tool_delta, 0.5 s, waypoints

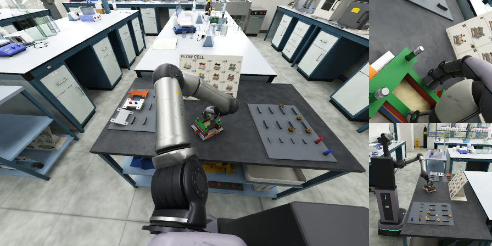R 133 529 481, -1 100 0, -50 0 86, 41, tips 12 11 105, 20 64 105, 6 66 105, -8 36 48. Base. Head -86 49. Camera 603, 0 75 66, 100 0 0

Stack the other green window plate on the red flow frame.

R500500500500500500515t500494500i500511500m500507500r500498507 B500500500 E500500
